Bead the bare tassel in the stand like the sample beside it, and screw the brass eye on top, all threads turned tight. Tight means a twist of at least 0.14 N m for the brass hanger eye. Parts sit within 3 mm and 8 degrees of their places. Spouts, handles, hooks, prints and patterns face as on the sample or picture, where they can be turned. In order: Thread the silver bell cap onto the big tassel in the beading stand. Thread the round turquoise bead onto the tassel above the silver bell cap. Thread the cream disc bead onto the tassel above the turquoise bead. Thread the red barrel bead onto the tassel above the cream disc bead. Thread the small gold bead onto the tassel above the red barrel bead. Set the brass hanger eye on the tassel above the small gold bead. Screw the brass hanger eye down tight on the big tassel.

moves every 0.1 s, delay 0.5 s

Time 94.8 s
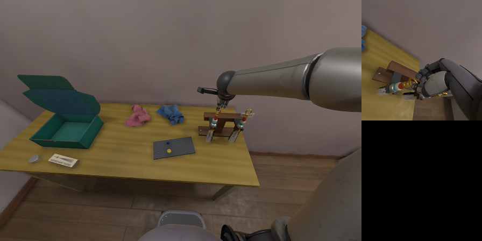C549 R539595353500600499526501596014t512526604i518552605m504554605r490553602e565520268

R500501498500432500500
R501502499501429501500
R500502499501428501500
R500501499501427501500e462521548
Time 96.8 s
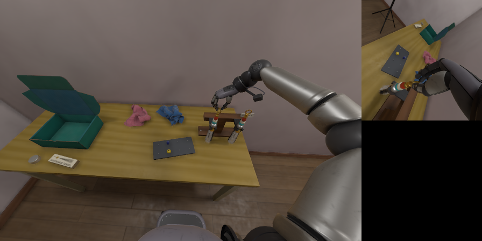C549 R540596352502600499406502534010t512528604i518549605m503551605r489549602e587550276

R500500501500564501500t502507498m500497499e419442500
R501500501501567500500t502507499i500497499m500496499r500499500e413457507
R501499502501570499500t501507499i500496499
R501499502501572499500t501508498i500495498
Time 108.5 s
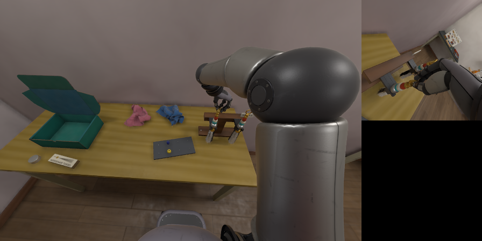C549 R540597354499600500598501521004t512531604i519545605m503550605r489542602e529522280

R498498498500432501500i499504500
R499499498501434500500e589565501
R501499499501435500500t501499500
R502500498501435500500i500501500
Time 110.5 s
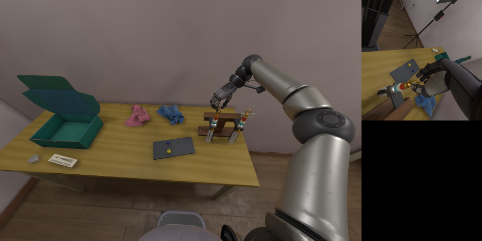C549 R540596352500600500407500464016t513525604i518554605m503554605r489554602e572555292

R495500500501570501500i500496500r500494500e512471464
R495500500501567501500i500496500e494457471
R496500500501564501500i500496500e471443480
R498500500500563501500i500496500e445430488
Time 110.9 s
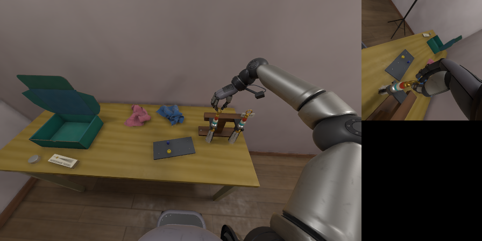C549 R540597352502600500400502504011t513527604i518551605m503551605r489549602e582553283

R499499501500564501500t501503499i500499499r500502500
R500499501501567500500t502509497i499497498m500498499e406441500
R501499502501570499500t502515496i499494497m501496499
R501499502501571499500t502515495m501495498
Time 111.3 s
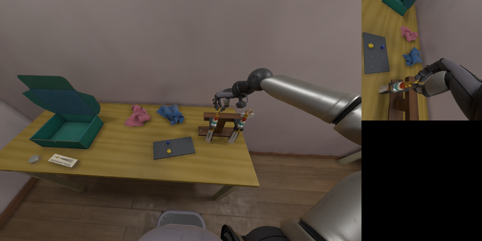C549 R539597353501600499441502581010t512526604i518546605m503552605r489542603e584538269

R501499502501572499500t502512496i500493497
R500499502501572499500t502511496i500491496m500494498r500499500e436510526
R499499501500572500500t502508498i500492497m500495499
R498499500500561500500t502510497i499492497
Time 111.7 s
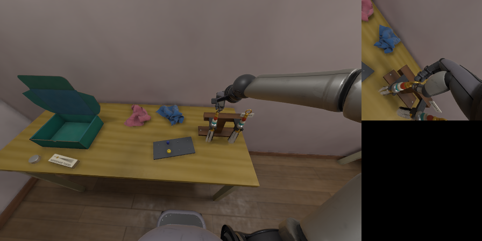C549 R539597353499600498511502599006t512528603i517543604m503552605r489544603e557517268

R498500499500539500500t502512496m500495498
Rt502514496i498492497m500494498r500499500
R499499498500505500500t502509498i499494498m500496499
Rt502508498
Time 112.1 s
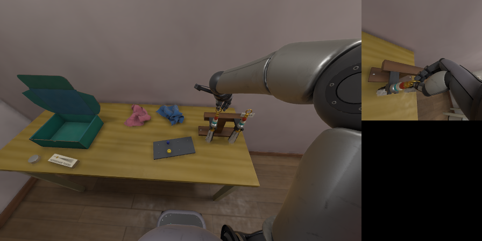C549 R540597354499600499581501558003t512531603i518543604m504551604r489544603e534518276

Ri500492497
hold
R499500500500499500500t501507498i500495498m500497499
R499499500500493500500t500502499i500498499m500499499
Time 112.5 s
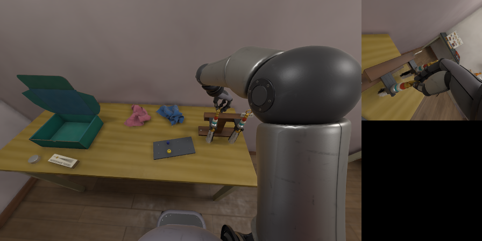C549 R540597354499600500598501517003t512531604i517543605m503550605r489543603e528522280

R499498499500484500500t500499500i500501500m500501500r500501500
R499497499500465500500t500498500i500503500m500503500r500503500e518484481
R499497499500447500500t500497500i500504500m500504500r500504500
R499496499500434500500t500496500i499504500m500505500r500505500e548480471
R499496498500430500500i500508500m500502500r500508499e562488473
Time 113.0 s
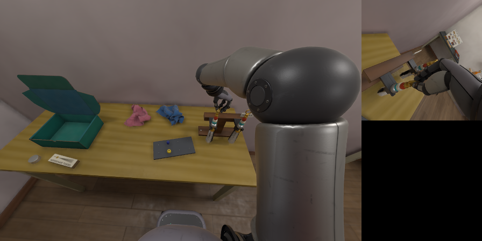C549 R540597354499600500598501519004t512530604i518543605m503550605r489542603e528522280

R498497498501429501500i500507500r500508500e578500478
R498498498501429501500r500507500
R497498498501430501500
R498498498501432500500e597561498
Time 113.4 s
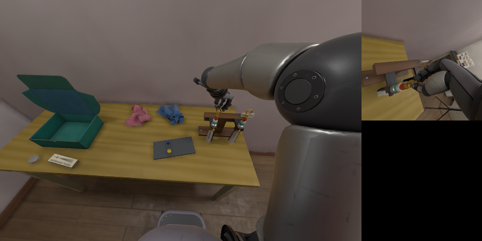C549 R540596354499600499576501565011t512527604i518547605m503553605r489546602e537516273

R500498498501434500500
R502499498500435500500
R503500498500434500500
R501501498500431500500
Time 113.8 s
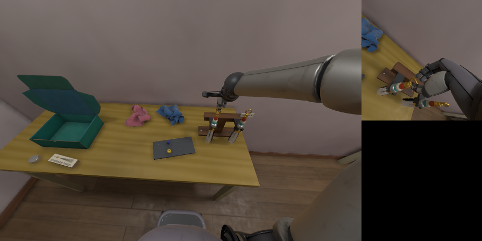C549 R539596353500600498504502600016t512525604i518553605m503554605r489554602e565520268

R500501499501429501500
R500501499501428501500
R500501499501428501500
R500501499501428501500
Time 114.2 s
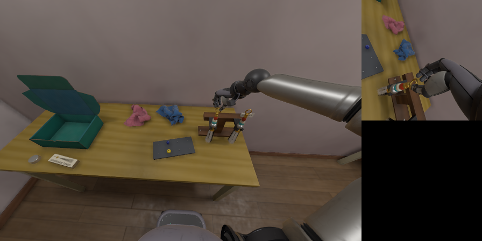C549 R539595353501600498434502575017t512525604i518554605m503554605r489555602e586542271

R499501499500442501500
R498500499500464500500
hold
hold
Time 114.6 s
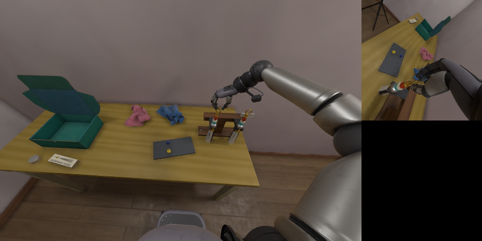C549 R540596352501600500400501503017t512525604i518554605m503554605r489555602e581552284

hold
hold
R499500499500522500500t500505500i500496500m500496500r500495500e522499486
R498501499500545500500
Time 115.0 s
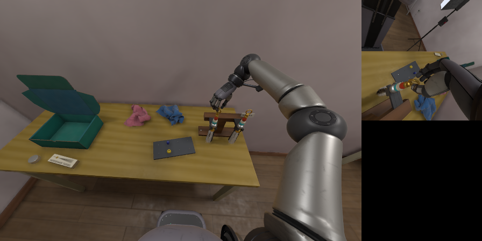C549 R540596352500600500412500453017t512525604i518554605m503554605r489555602e570555293

R499501498500562500500i500496500m500495500r500494500
R499500497500568500500t500504500i500496500r500494500
R497500498500569501500t501499500i500496500m500501500r500494500
R496500500501569501500i500495500m500501500r500494500e523478459
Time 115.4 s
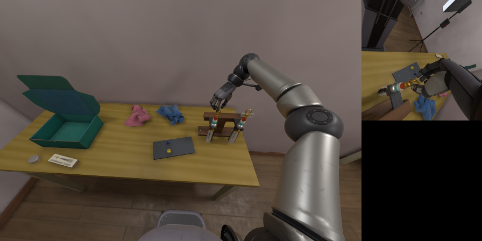C549 R540596352501600500412501453016t512525604i518554605m503554605r489555602e569555294

R496500500501566501500i500495500
R496499500501564501500i500495500
R496499500500562501500t501506499i500498499m500498500r501500500
R497499500500562500500t502513496i499496497m500496498
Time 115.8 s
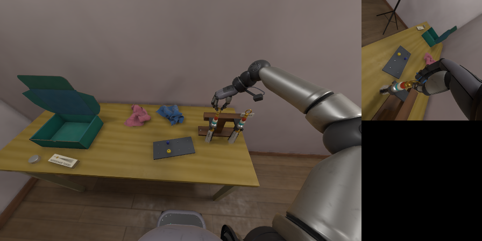C549 R540597352502600499404502529008t512529605i518548605m503551605r489546602e585550279

R499499501500564500500t502518494i499494496m500495498
R500499501501566500500i499493496
R501498502501568500500t502513495i499491496m501495498
R501498502501569500500
